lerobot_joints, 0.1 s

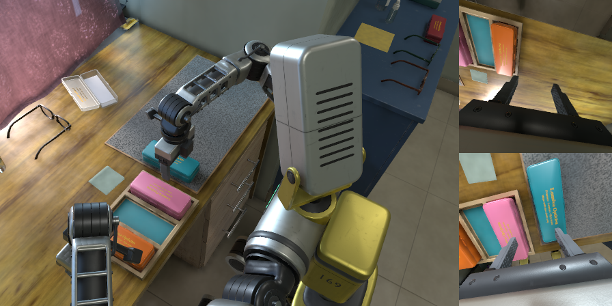R joints 100 25 -90 105 -81 91 -100, 396 -49 90, 1 0 -100, 0 -100 0, 76. L joints 134 71 -110 122 -79 91 49, 384 290 172, 26 0 -97, 2 100 0, 67. Torso joints 235. Base. Camera 39 485 961, 23 -58 -78, -88 -47 10
{"right_j1.pos": 99.8, "right_j2.pos": 25.0, "right_j3.pos": -90.0, "right_j4.pos": 104.6, "right_j5.pos": -80.7, "right_j6.pos": 91.5, "right_j7.pos": -100.1, "right_grip.pos": 69, "left_j1.pos": 133.5, "left_j2.pos": 71.1, "left_j3.pos": -110.2, "left_j4.pos": 122.1, "left_j5.pos": -78.7, "left_j6.pos": 90.9, "left_j7.pos": 48.7, "left_grip.pos": 61, "t1.pos": 234.8, "forward.pos": 0.0, "left.pos": 0.0, "turn_left.pos": 0.0}

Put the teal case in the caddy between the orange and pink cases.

{"right_j1.pos": 99.7, "right_j2.pos": 30.4, "right_j3.pos": -90.1, "right_j4.pos": 105.1, "right_j5.pos": -80.9, "right_j6.pos": 92.6, "right_j7.pos": -105.5, "right_grip.pos": 69, "left_j1.pos": 133.6, "left_j2.pos": 71.1, "left_j3.pos": -110.2, "left_j4.pos": 122.1, "left_j5.pos": -78.7, "left_j6.pos": 90.9, "left_j7.pos": 48.7, "left_grip.pos": 61, "t1.pos": 234.7, "forward.pos": 0.0, "left.pos": 0.0, "turn_left.pos": 0.0}
